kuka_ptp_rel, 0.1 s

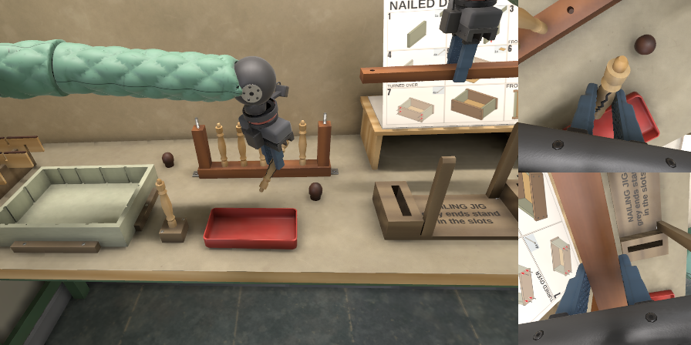R joints 105 52 -88 75 96 -106 -76, 877 -469 1099, 1 0 -100, -99 -17 -1, 33. L joints 105 17 -102 96 94 -73 46, 774 -121 925, 19 -11 -97, -54 -84 -1, 19. Torso joints 511. Camera 155 -271 1360, 77 24 -59, 24 -97 -7

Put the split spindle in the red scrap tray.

R: PTP_REL {A1 0.06, A2 -0.05, A3 0.01, A4 -0.08, A5 0.01, A6 -0.07, A7 -0.02}
R: GRIP(20.1)
L: PTP_REL {A1 0.09, A2 -0.89, A3 0.02, A4 0.07, A5 3.78, A6 -4.27, A7 -5.51}
L: GRIP(9.3)
SET_torso({t1 -1.1})
